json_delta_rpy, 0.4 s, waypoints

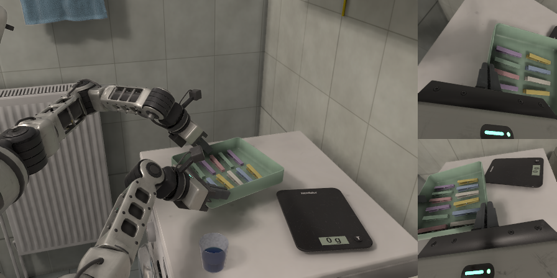R 484 275 89, 66 57 -49, 65 -76 -1, 2. L 415 475 88, 48 42 -77, 65 -76 -1, 2. Camera 568 -461 625, -14 87 -47, 99 16 0

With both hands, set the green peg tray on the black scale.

{"right": {"position": {"x": 116.3, "y": -42.4, "z": 11.0}, "rotation": {"roll": 0.0, "pitch": -0.5, "yaw": -11.2}, "grip": 0.00}, "left": {"position": {"x": 159.3, "y": -35.2, "z": 11.7}, "rotation": {"roll": 0.2, "pitch": -0.5, "yaw": -11.6}, "grip": 0.00}}
